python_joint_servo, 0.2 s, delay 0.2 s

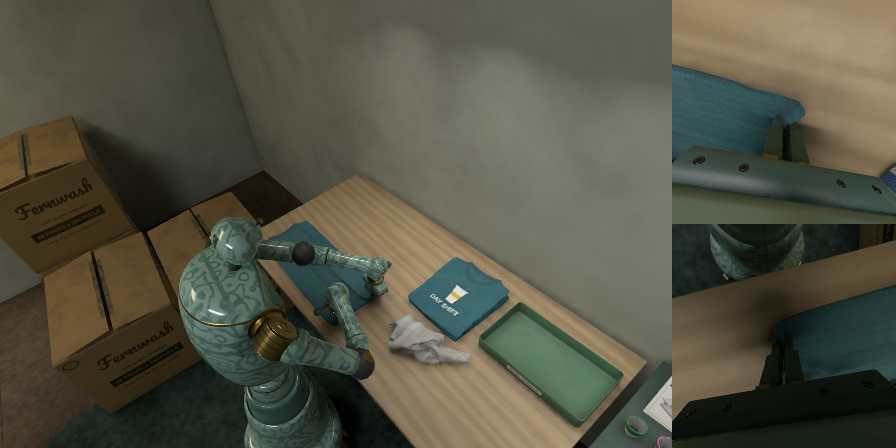R joints 48 25 -75 111 83 -105 107, 342 -33 15, -2 18 -98, -5 98 18, 5. L joints 69 -17 -73 28 81 -102 -100, 536 -21 15, 0 16 -99, 4 -99 -16, 6. Torso joints 344. Base. Camera -5 -960 1428, 31 68 -67, 84 -52 -14
right.servo_j([0.835, 0.433, -1.310, 1.931, 1.445, -1.829, 1.871])
right.gripper.move(0.005)
left.servo_j([1.204, -0.299, -1.276, 0.486, 1.414, -1.784, -1.744])
left.gripper.move(0.006)
torso.move(0.344)
base.move(0.000, 0.000, 0.000)

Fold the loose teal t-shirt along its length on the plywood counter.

right.servo_j([0.890, 0.372, -1.329, 1.936, 1.520, -1.941, 2.000])
right.gripper.move(0.006)
left.servo_j([1.188, -0.161, -1.239, 0.745, 1.484, -1.920, -1.619])
